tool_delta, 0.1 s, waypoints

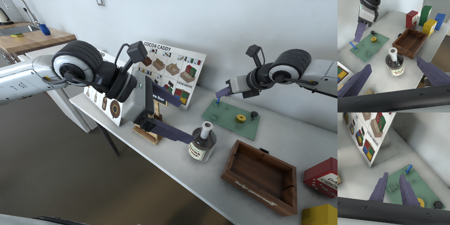R 237 325 446, -17 76 63, 97 1 25, 32. L 38 263 243, 75 66 10, 14 0 -99, 128. Camera 490, 0 70 71, 100 0 0

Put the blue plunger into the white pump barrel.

R522552565482501519500 L500499500499501501500
